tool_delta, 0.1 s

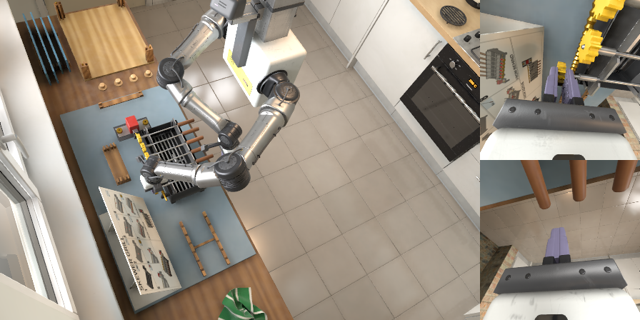R 172 1448 801, 4 100 0, -43 1 90, 0. L -114 1467 636, 0 100 0, 89 0 46, 12. Base. Camera 2454, 14 87 47, 99 -16 0

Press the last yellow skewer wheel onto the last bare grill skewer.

R505488521499504497501 L501500500500500500488 B500500500
